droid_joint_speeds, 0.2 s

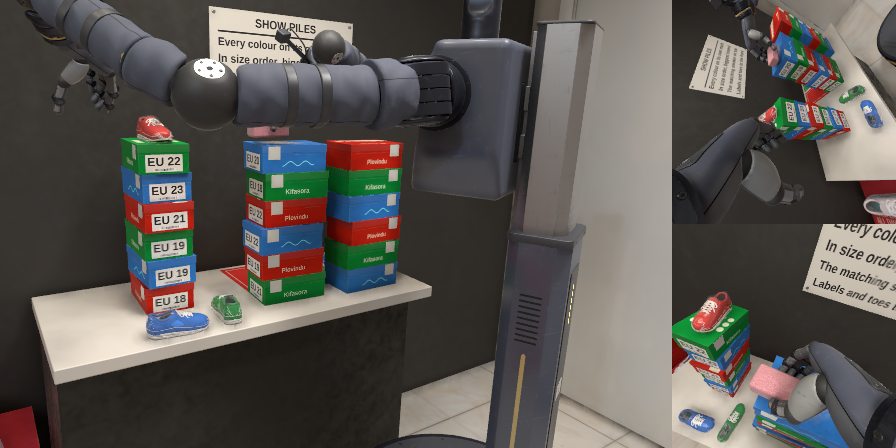R joints 92 15 -75 110 54 -102 120, 511 52 433, 16 37 -91, 90 -43 -1, 38, tips 16 21 124, 21 74 125, 5 74 125, -12 73 121, -28 74 109. L joints 81 59 -43 58 105 -97 -98, 600 461 470, 50 -2 -87, 3 100 0, 68, tips 15 -5 124, 21 -88 125, 4 -88 125, -13 -88 121, -27 -90 109. Torso joints 655. Base. Camera -298 1041 508, 52 -82 -23, -84 -54 4

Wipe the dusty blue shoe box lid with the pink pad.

[-0.03, 0.00, -0.02, 0.01, -0.03, 0.01, 0.01, 0.76, 0.000, 0.000, 0.000, 0.000, 0.000, 0.000, 0.000, 0.000, 0.000, 0.000, 0.000, 0.000, 0.000, 0.000, 0.000, 0.00, 0.00, 0.00, 0.00, 0.00, 0.00, 0.00, 0.29, 0.000, 0.000, 0.000, 0.000, 0.000, 0.000, 0.000, 0.000, 0.000, 0.000, 0.000, 0.000, 0.000, 0.000, 0.000, 0.000, 0.000, 0.000, 0.00]
